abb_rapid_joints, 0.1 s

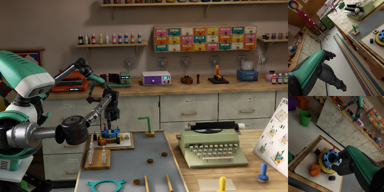R joints 109 22 -81 90 110 -65 -22, 479 100 115, 0 3 -100, 0 100 3, 0, tips 16 38 124, 16 59 125, 7 45 62, -10 43 56, -22 42 51. L joints 113 99 -63 115 94 -88 17, 418 431 200, 0 -1 -100, -100 0 0, 96, tips 15 12 123, 21 -106 124, 4 -106 125, -13 -107 122, -28 -104 102. Torso joints 169. Base. Camera 527 -1713 701, 7 97 -23, 100 -8 -2
T_ROB_R: MoveAbsJ [109.4,21.6,-80.6,89.9,110.2,-65.3,-22.4], vmax, fine, tool0;
T_ROB_R: g_MoveTo 0.0;
T_ROB_R: Set_thumb [16.3,38.4,123.9];
T_ROB_R: Set_index [15.8,58.6,125.0];
T_ROB_R: Set_middle [6.8,45.3,62.3];
T_ROB_R: Set_ring [-9.8,42.8,56.0];
T_ROB_R: Set_little [-21.9,41.9,50.6];
T_ROB_L: MoveAbsJ [112.7,99.2,-63.3,115.0,94.2,-88.1,17.1], vmax, fine, tool0;
T_ROB_L: g_MoveTo 96.0;
T_ROB_L: Set_thumb [15.1,12.0,123.1];
T_ROB_L: Set_index [21.1,-105.7,124.2];
T_ROB_L: Set_middle [4.0,-106.2,125.3];
T_ROB_L: Set_ring [-12.5,-106.9,121.6];
T_ROB_L: Set_little [-28.1,-104.4,102.2];
Set_torso [169.0];
Set_base [0.0,0.0,0.0];

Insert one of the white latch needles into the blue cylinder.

T_ROB_R: MoveAbsJ [108.9,21.8,-80.8,90.4,109.7,-64.8,-22.3], vmax, fine, tool0;
T_ROB_R: g_MoveTo 0.3;
T_ROB_R: Set_thumb [18.1,51.2,119.2];
T_ROB_R: Set_index [17.8,46.4,120.5];
T_ROB_R: Set_middle [6.7,45.3,62.2];
T_ROB_R: Set_ring [-9.9,43.0,56.0];
T_ROB_R: Set_little [-21.4,41.5,51.0];
Set_base [0.0,0.1,0.0];
